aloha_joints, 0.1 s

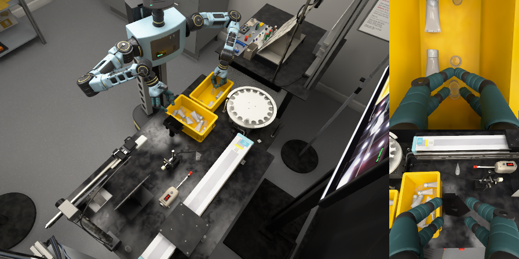R joints 81 71 -54 129 82 -87 130, 468 -230 1065, 55 15 -82, 26 -97 0, 36, tips 19 -26 131, 19 26 131, -19 26 131, -19 -26 131. L joints 43 79 -57 133 81 -72 67, 361 224 835, 8 -25 -97, -96 -28 0, 0, tips 19 6 131, 19 -6 132, -19 -15 131, -19 17 131. Torso joints 634. Base. Camera 1145 -636 2110, -39 35 -85, 60 80 5
[0.748, 1.374, -0.989, 2.317, 1.405, -1.256, 1.177, 0.00, 0.019, 0.006, 0.131, 0.019, -0.006, 0.132, -0.019, -0.015, 0.131, -0.019, 0.017, 0.131, 1.407, 1.245, -0.939, 2.252, 1.424, -1.516, 2.277, 0.32, 0.019, -0.026, 0.131, 0.019, 0.026, 0.131, -0.019, 0.026, 0.131, -0.019, -0.026, 0.131, 0.634, 0.000, 0.000, 0.000]

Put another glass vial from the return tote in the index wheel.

[0.824, 1.391, -0.915, 2.346, 1.519, -1.350, 1.191, 0.00, 0.019, 0.003, 0.130, 0.019, 0.000, 0.129, -0.019, -0.011, 0.130, -0.019, 0.012, 0.130, 1.407, 1.245, -0.938, 2.253, 1.424, -1.516, 2.277, 0.32, 0.019, -0.027, 0.131, 0.019, 0.026, 0.131, -0.019, 0.026, 0.131, -0.019, -0.026, 0.131, 0.634, 0.000, 0.000, 0.000]
